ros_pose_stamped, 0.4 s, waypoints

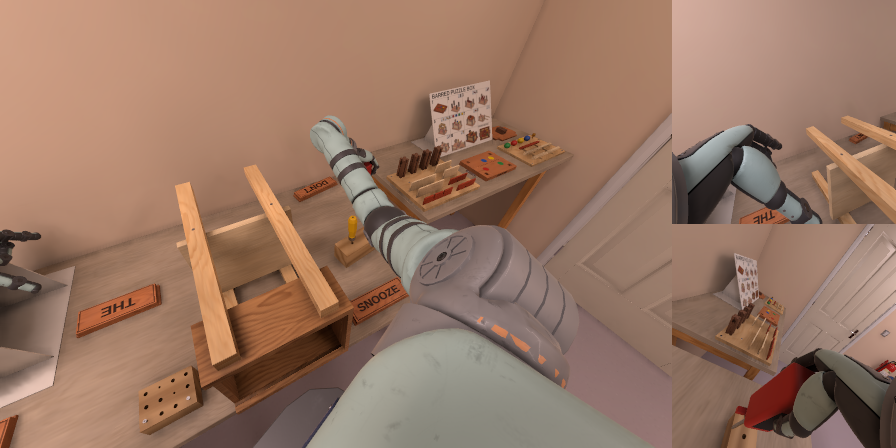R 435 -641 1037, 10 -19 -98, -60 -79 9, 34, tips -3 17 102, 20 61 105, 6 67 106. L 548 46 1188, -6 -60 -79, -95 29 -15, 60, tips 13 10 103, 13 -88 104, 5 -36 62. Base. Head -50 45. Camera 57 -64 1511, 44 -54 -72, -76 -65 2
right_pose: {position: {x: 0.4353, y: -0.6407, z: 1.0375}, orientation: {x: 0.943, y: -0.313, z: 0.080, w: 0.076}}
right_gripper: {position: 0.0342}
right_thumb: {thumb_x: -0.0032, thumb_y: 0.0169, thumb_z: 0.1022}
right_index: {index_x: 0.0196, index_y: 0.0607, index_z: 0.1053}
right_middle: {middle_x: 0.0056, middle_y: 0.0667, middle_z: 0.1059}
left_pose: {position: {x: 0.5480, y: 0.0463, z: 1.1883}, orientation: {x: 0.545, y: -0.774, z: 0.243, w: 0.210}}
left_gripper: {position: 0.0602}
left_thumb: {thumb_x: 0.0125, thumb_y: 0.0104, thumb_z: 0.1033}
left_index: {index_x: 0.0127, index_y: -0.0885, index_z: 0.1040}
left_middle: {middle_x: 0.0049, middle_y: -0.0364, middle_z: 0.0620}
base: {forward: 0.0000, left: 0.0000, turn_left: 0.000}
head: {pan: -0.866, tilt: 0.782}

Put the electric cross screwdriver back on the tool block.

right_pose: {position: {x: 0.3947, y: -0.6548, z: 1.0086}, orientation: {x: 0.901, y: -0.429, z: 0.050, w: 0.047}}
right_gripper: {position: 0.0190}
right_thumb: {thumb_x: 0.0034, thumb_y: 0.0364, thumb_z: 0.0988}
right_index: {index_x: 0.0184, index_y: 0.0514, index_z: 0.1032}
right_middle: {middle_x: 0.0049, middle_y: 0.0587, middle_z: 0.1040}
left_pose: {position: {x: 0.5480, y: 0.0464, z: 1.1883}, orientation: {x: 0.545, y: -0.774, z: 0.243, w: 0.210}}
left_thumb: {thumb_x: 0.0125, thumb_y: 0.0104, thumb_z: 0.1034}
left_index: {index_x: 0.0127, index_y: -0.0895, index_z: 0.1040}
left_middle: {middle_x: 0.0055, middle_y: -0.0369, middle_z: 0.0616}
base: {forward: -0.0001, left: 0.0002, turn_left: 0.000}
